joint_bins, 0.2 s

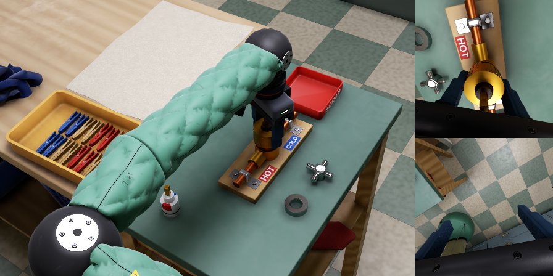R joints -14 123 23 94 122 -94 16, 674 -586 295, 0 0 -100, 0 -100 0, 110. L joints 109 24 -100 101 106 -84 158, 735 -40 77, 0 0 -100, 99 -11 0, 54. Torso joints 478. Base. Camera 125 490 943, 58 -36 -73, -60 -80 -8

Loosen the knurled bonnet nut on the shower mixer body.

128 128 128 128 128 128 128 255 129 128 127 128 129 129 146 103 128 128 128 128
